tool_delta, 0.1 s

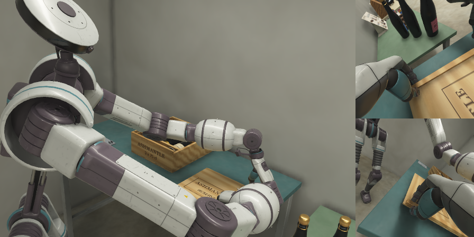R 216 882 1103, -17 97 17, -71 -24 66, 11, tips 21 43 153, 30 74 155, 6 75 154. L 387 882 1288, -17 97 16, -71 -24 66, 12, tips 21 -43 153, 31 -74 154, 6 -75 154. Base. Camera 930, 2 38 92, 100 -4 0

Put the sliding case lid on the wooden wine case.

R500504485500500500489t502520493i499485495m500493497 L500504484500500500489t502476491i499516494m501507497 B500500500
